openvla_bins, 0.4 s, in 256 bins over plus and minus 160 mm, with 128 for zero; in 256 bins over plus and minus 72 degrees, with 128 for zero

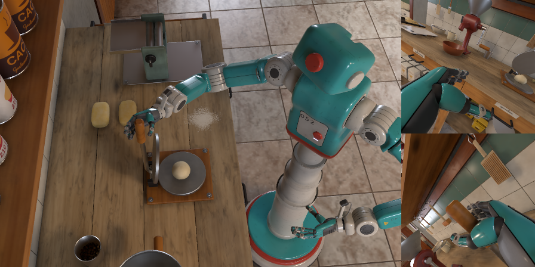R -155 -2 1133, 0 73 -69, -100 -3 -4, 44, tips 10 7 82, 14 67 82, 2 55 82, -8 57 81, -18 55 72. L 274 232 1210, -77 -35 54, 60 -69 41, 63, tips 10 8 81, 14 -69 82, 3 -70 83, -8 -70 80, -19 -69 68. Camera 1221, -2 -54 -84

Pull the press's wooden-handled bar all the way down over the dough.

128 128 128 128 128 128 141 128 131 128 128 128 128 128 123 128 128 123 128 128 123 128 128 128 128 128 128 128 255 128 128 128 128 128 128 128 128 128 128 128 128 128 128 128
